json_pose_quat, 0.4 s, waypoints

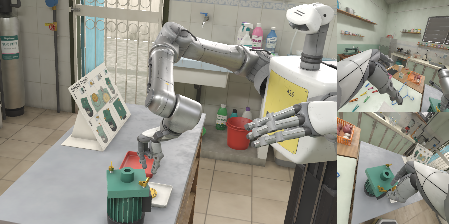R 574 53 218, 0 0 -100, 46 -89 0, 11, tips 15 31 134, 17 69 136, 7 47 80, -11 43 71. L 433 415 489, 53 -58 -62, -84 -43 -32, 104, tips 9 10 133, 25 -112 135, 7 -113 135, -11 -113 131. Base. Camera 856 1054 818, -29 -88 -38, -96 29 6
{"right": {"position": [0.574, 0.053, 0.218], "rotation": [0.000, -0.972, -0.235, 0.002], "gripper": 0.011, "thumb": [0.015, 0.031, 0.134], "index": [0.017, 0.069, 0.136], "middle": [0.007, 0.047, 0.080], "ring": [-0.011, 0.043, 0.071]}, "left": {"position": [0.433, 0.415, 0.489], "rotation": [0.086, 0.729, -0.529, 0.426], "gripper": 0.104, "thumb": [0.009, 0.010, 0.133], "index": [0.025, -0.112, 0.135], "middle": [0.007, -0.113, 0.135], "ring": [-0.011, -0.113, 0.131]}, "base": [0.000, 0.000, 0.000]}

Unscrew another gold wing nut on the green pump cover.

{"right": {"position": [0.576, 0.054, 0.182], "rotation": [0.000, -0.974, -0.228, 0.003], "gripper": 0.010, "thumb": [0.015, 0.032, 0.134], "index": [0.017, 0.069, 0.135]}, "left": {"position": [0.434, 0.415, 0.489]}}
